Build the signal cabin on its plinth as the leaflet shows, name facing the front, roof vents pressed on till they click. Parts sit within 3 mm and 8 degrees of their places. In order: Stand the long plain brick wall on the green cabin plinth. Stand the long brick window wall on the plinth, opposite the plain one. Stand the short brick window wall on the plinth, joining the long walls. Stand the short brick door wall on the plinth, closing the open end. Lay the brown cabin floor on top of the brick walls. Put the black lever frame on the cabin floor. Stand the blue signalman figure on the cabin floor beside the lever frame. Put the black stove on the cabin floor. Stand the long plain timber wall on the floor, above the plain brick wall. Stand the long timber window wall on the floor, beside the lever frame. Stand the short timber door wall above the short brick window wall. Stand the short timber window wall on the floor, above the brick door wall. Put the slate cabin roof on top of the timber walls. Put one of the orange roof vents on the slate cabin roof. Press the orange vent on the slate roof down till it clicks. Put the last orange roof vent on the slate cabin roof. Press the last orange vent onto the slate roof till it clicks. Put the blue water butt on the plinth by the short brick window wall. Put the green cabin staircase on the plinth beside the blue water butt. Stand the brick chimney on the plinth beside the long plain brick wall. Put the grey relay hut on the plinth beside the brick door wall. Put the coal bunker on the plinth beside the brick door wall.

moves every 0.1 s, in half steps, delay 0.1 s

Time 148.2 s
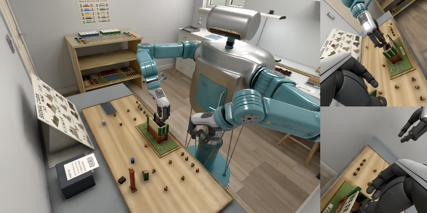C536 R507634413501600498545498411016t515531624i521562625m504562625e481589506 L540616360500600500581500441012t515473625i515434626m507457574e626586346

R482504533502536500500
R478506539502538500500
R474508549500538500500
R471510557500538500500
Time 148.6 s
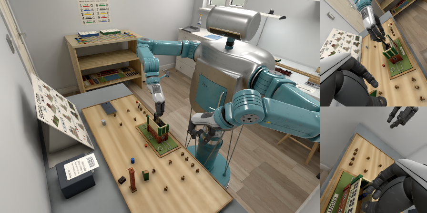C536 R502635420500600498520498402016t515531624i521562625m504562625e480587517 L540616360500600500581500441012t515473625i515434626m507457574e626586346

R469512559500536500500
R469512559502536500500e503492560
R469514559502536498500
R469512559500538500500
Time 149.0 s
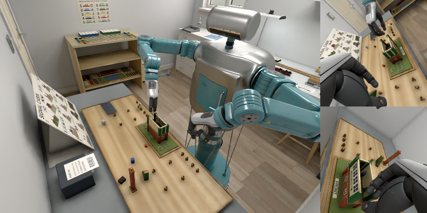C536 R496637433500600498494498400016t515531624i521562625m504562625e480586530 L540616360499600500581500441012t515473625i515434626m507457574e626586346

R467514558502538500500
R467512558502536500500
R469512559502536500500
R469512559500538500500
